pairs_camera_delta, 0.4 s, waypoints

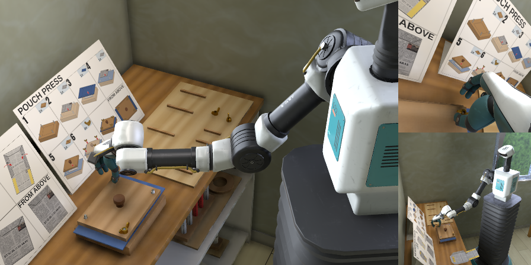R -256 118 1650, 2 77 64, -67 -46 58, 38, tips 15 20 124, 24 74 125, 6 73 126, -10 40 66, -22 39 60. Base. Camera 2001, -1 -77 -63

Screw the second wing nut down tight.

position x=-15 y=-10 z=+13 rotation rx=-0.4 ry=-0.2 rz=-0.4 grip=-11 thumb thumb_x=+0 thumb_y=+1 thumb_z=+0 index index_x=+0 index_y=+0 index_z=+0 middle middle_x=+0 middle_y=+0 middle_z=+0 ring ring_x=+0 ring_y=+0 ring_z=+0 little little_x=+0 little_y=+0 little_z=+0 | base forward=+0 left=+0 turn_left=+0.0
